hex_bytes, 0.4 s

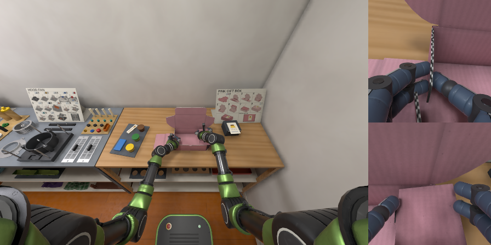R 153 746 588, 15 58 80, 98 -21 -3, 62, tips 0 -44 147, 12 36 147, -12 35 146. L -76 789 559, 4 47 88, 100 -1 -4, 0, tips 0 8 144, 12 -6 147, -12 -6 145. Base. Head 0 48. Camera 838, 0 74 67, 100 0 0

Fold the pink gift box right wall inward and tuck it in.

82B87F7F586B7F2862C1F8008DE7E28007377D980078E7EB7DF805818800800800FFF800800800800800800800800800800800800800800
